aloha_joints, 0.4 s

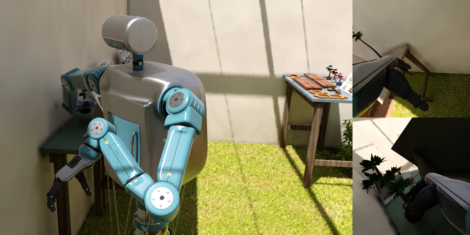R joints -10 85 -94 46 85 -44 -134, -188 -879 102, -34 -90 -28, -94 35 0, 12, tips 15 29 125, 21 55 126, 4 56 125. L joints 47 28 -55 139 20 -115 67, 395 109 121, 0 0 -100, -100 0 0, 96, tips 15 12 123, 21 -106 124, 4 -106 125. Torso joints 300. Base. Camera 802 998 678, -65 -70 -30, -74 67 4
[0.818, 0.495, -0.965, 2.418, 0.342, -2.001, 1.165, 1.00, 0.015, 0.012, 0.123, 0.021, -0.106, 0.124, 0.004, -0.106, 0.125, -0.177, 1.481, -1.638, 0.797, 1.478, -0.774, -2.343, 0.12, 0.015, 0.029, 0.125, 0.021, 0.055, 0.126, 0.004, 0.056, 0.125, 0.300, 0.000, 0.000, 0.000]

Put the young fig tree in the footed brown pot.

[0.817, 0.497, -0.964, 2.419, 0.343, -1.998, 1.165, 1.00, 0.015, 0.012, 0.123, 0.021, -0.106, 0.124, 0.004, -0.106, 0.125, -0.184, 1.671, -1.647, 1.081, 1.376, -0.768, -2.203, 0.00, 0.016, 0.037, 0.122, 0.021, 0.049, 0.124, 0.004, 0.053, 0.124, 0.300, 0.000, 0.000, 0.000]
